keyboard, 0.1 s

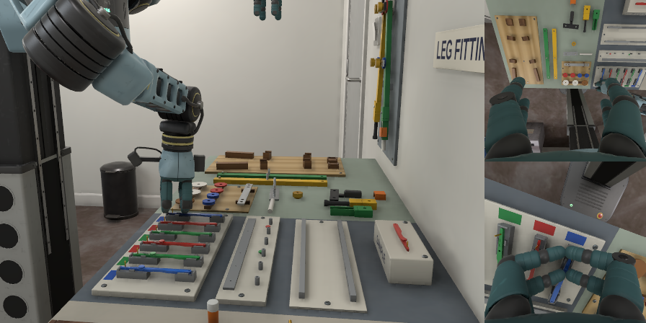R -136 306 855, -8 100 -2, -20 0 98, 0, tips 19 -7 109, 19 7 108, -19 8 109, -19 -8 109. L 60 -93 1084, 0 100 0, -13 0 -99, 112, tips 19 66 131, 19 -66 131, -19 -66 131, -19 66 131. Base. Camera 316, 0 23 97, 100 1 0

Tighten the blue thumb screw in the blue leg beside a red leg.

R> d1 w4 e13
